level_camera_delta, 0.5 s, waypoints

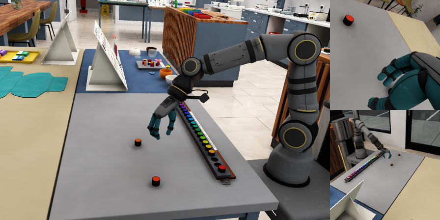R 25 423 797, 1 100 0, -82 1 -57, 30, tips 12 18 104, 20 61 105, 6 60 105. Base. Camera 1280, 3 40 92, 100 -7 0

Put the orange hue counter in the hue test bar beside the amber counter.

R425513516500512501501t500500500i500500500m500500500 B500500500
